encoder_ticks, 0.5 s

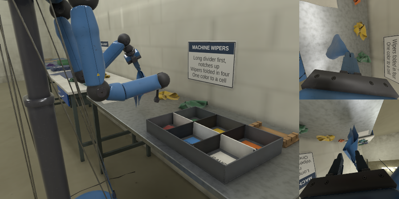R joints 3 -3 100 66 -81 -79, 470 -32 211, 24 90 -37, -97 26 0, 38. L joints -18 5 128 -23 -105 -98, 502 171 302, 50 24 -83, 85 -30 43, 2. Torso joints 816. Base. Camera -181 -1093 512, 49 82 -29, 85 -53 -5
2079,2011,3183,2804,1126,1147,38,1847,2100,3502,1784,853,929,2,816,0,0,2048

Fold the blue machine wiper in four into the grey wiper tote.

2079,2011,3183,2804,1126,1147,38,1847,2099,3503,1784,854,929,0,816,0,0,2048
